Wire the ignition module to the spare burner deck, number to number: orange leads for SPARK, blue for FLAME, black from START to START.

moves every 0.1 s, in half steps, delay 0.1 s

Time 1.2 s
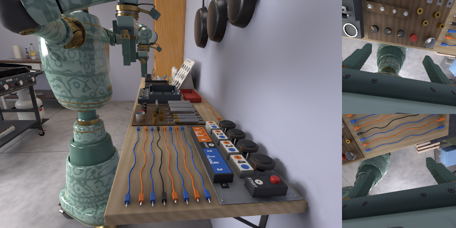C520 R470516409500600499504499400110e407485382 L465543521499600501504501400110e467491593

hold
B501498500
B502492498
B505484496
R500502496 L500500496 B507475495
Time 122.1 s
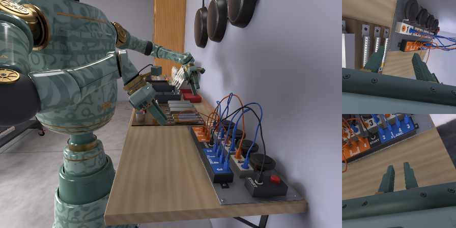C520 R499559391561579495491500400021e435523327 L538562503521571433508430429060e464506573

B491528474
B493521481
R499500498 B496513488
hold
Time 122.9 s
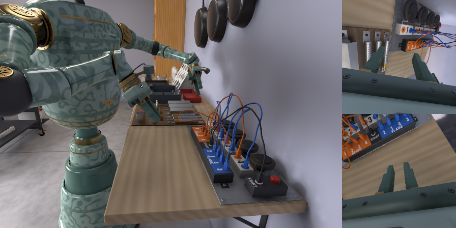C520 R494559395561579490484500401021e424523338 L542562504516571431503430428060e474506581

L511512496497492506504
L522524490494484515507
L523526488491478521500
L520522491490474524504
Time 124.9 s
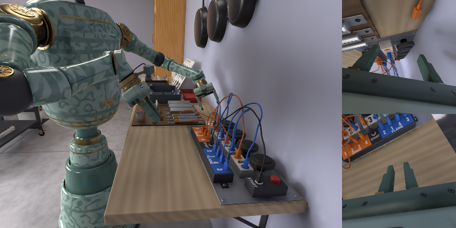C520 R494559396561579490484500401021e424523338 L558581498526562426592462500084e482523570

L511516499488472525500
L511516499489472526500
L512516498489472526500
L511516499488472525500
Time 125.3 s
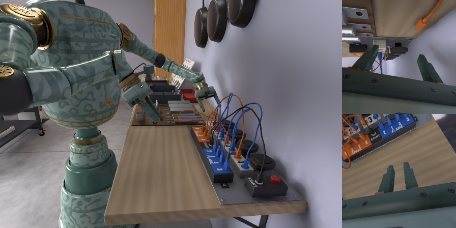C520 R494559396561579490484500401021e424523338 L561584498529562427596481522084e483525568

L511518499490474524500
L512524500491476521500
L518530499494484515500
L519534501
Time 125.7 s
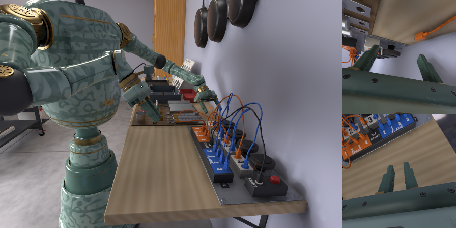C520 R494559396561579490484500401021e424523338 L563589498533561428592498540084e484527565

L512522500
L503508501500500500500
hold
hold
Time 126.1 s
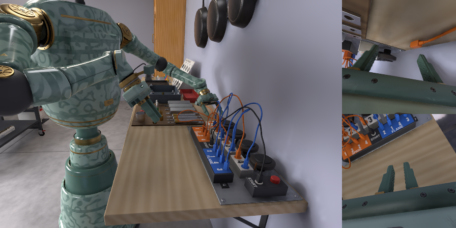C520 R494559396561579490484500401021e424523338 L565593498532562428591500541084e486530561

hold
hold
L500498500
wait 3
L503514501500500500506
L505528502
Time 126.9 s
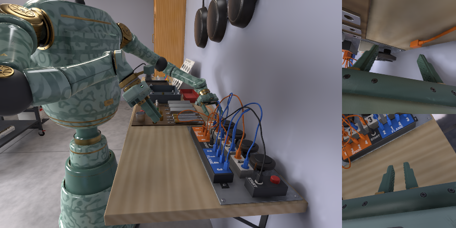C520 R494559396561579490484500401021e424523338 L566593498532562428591500541084e486530561

L503530501
L500520500
L500510500
hold
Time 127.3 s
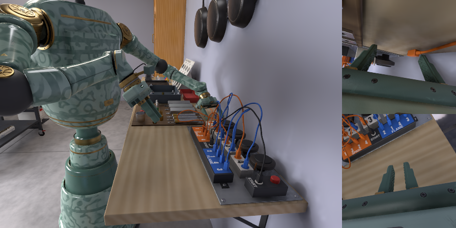C520 R494559396560579490484500401021e424523338 L566599498532562428591500541090e486533558

L500500500
L500500500499500498460
L500500500499500498460
L500500500500500500460
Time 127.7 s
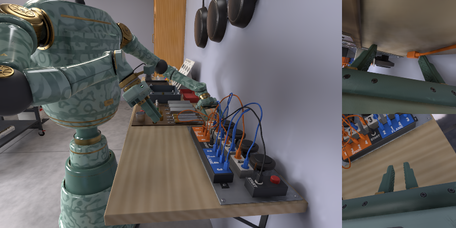C520 R494559396561579490484500401021e424523338 L566599498532561428591500541085e486534557

L500498500500500500460
L500498500500500500460
L498498501500500500484
hold
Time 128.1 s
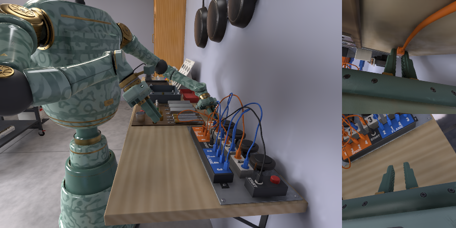C520 R494559396561579490484500401021e424523338 L566599498532561428591500541012e486534557

L500500500
hold
hold
L498498501500500500510
L498498501500500500506
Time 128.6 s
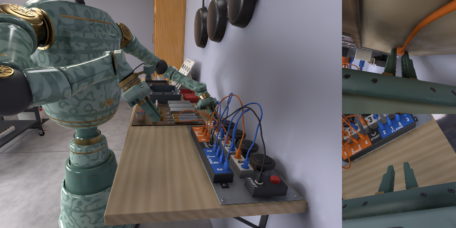C520 R494559396561579490484500401021e424523338 L566599498532561428591500541012e486534557

L500500500
hold
L498498501
L496498509
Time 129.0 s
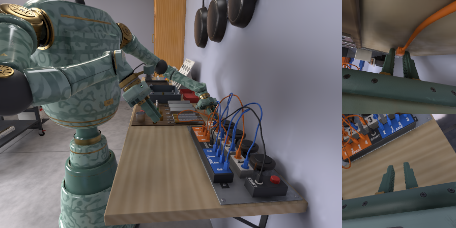C520 R494559396561579490484500401021e424523338 L566599498532561428591500541018e486534557

L492498515
L492500515
L493500513
hold
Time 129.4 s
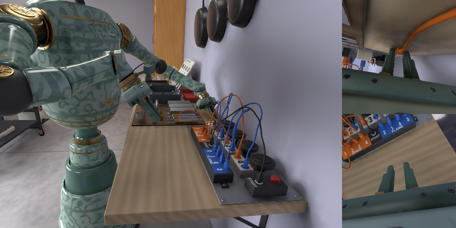C520 R494559396561579490484500401021e424523338 L565599500532561428591500541018e485534559

hold
hold
L498500501500500500482
hold
hold
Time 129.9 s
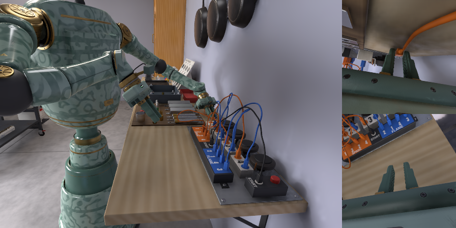C520 R494559396561579490484500401021e424523338 L565599501532561428591500541012e485533559

hold
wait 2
L498474496
L496448493502500499500
L493434483504506495500
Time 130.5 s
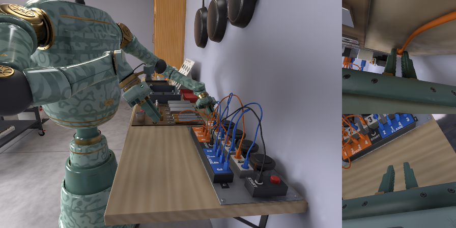C520 R494559396560579490484500401021e424524338 L565597501532561428591500541012e485532561

L489438476509512491500
L489452476512520484500
L491466480515526481500
L490478482516526480500
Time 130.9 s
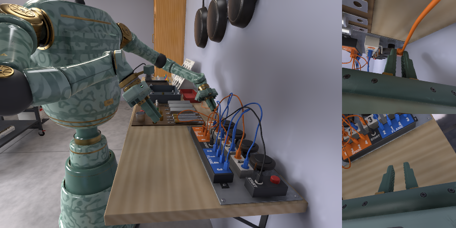C520 R494559396561579490484500401021e424523338 L563585497531564429594491533012e485525566

L490482482518526479500
L491484484518526479500
L490484485518526479500e509484500
L489486483518526479500
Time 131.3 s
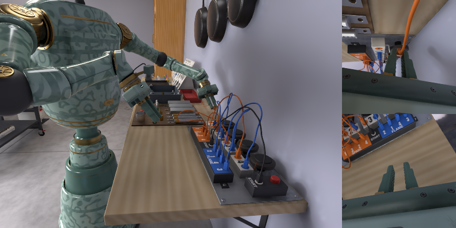C520 R494559396561579490484500401021e424523338 L562581493528568432596474512012e486523566

L489488483518526479500
L488490482518528479500
L488488482518526479500
L487488480518526479500
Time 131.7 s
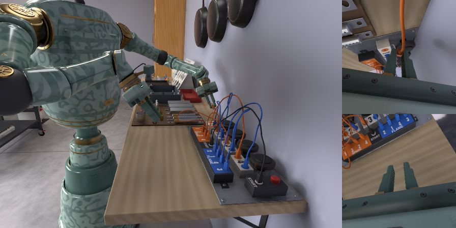C520 R494559396561579490484500401021e424523339 L559579490525572436590459489012e488520565

L485490481518526479500
L485492481518526479500
L485492481518526479500
L484494479519526481500
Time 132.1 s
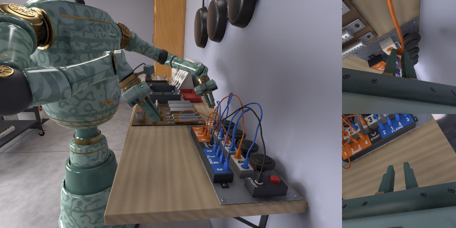C520 R494559396561579490484500401021e424523339 L557577486525577441578448466012e489519565

L484494479517526481500
L484494479516526480500
L484496479518526479500
L483496477518526479500
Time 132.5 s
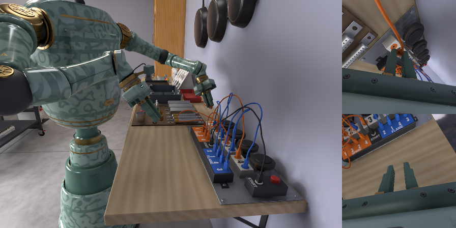C520 R494559396561579490484500401021e424523339 L554576481526580446562443445012e490519563

L483498477518526479500
L484498479518526479500
L484498479518526479500
L481500478518526479500
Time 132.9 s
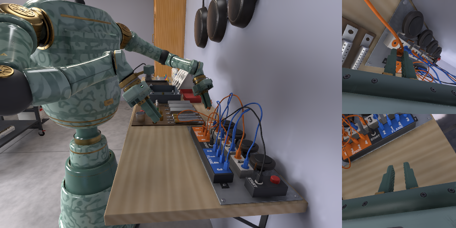C520 R494559396561579490484500401021e424523339 L550575477529583452540444427012e492520561

L481502478518526479500
L483500477518526479500
L485500476518526479500
L485502476518526479500
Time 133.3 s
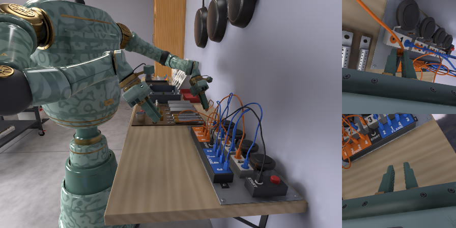C520 R494559396561579490484500401021e424523339 L547575472533584457516450415012e493521559

L484504479518526479500
L484504479518526479500
L484504479518526479500
L486506478518526479500
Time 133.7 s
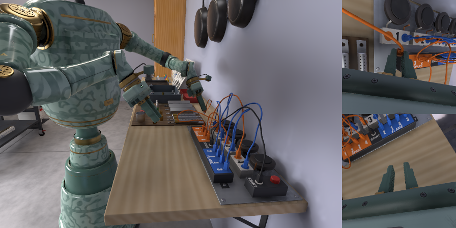C520 R494559396561579490484500401021e424523339 L544576467538584461491461408012e495523555

L486506478518526479500
L488506477518526479500
L489506479518526479500
L488506477516526480500
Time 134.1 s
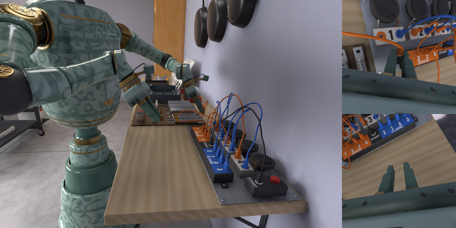C520 R494559396561579490484500401021e424523339 L541578462544582464468477408012e496525552

L488508474516526480500
L490512469516524480500
L489516463514520483500e511512466
L492520461509512491500
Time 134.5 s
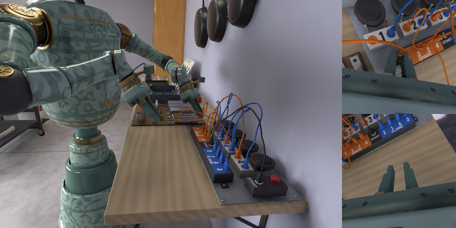C520 R494559396561579490484500401021e424523339 L539580457549580465448494415012e497528547

L499520464
L499514478
hold
hold
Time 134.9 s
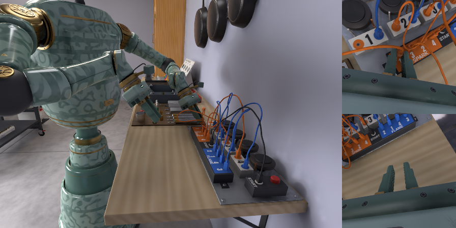C520 R494559396561579490484500401021e424523338 L538584450551579465444500417012e499531540

hold
hold
hold
L499506503
L499514507
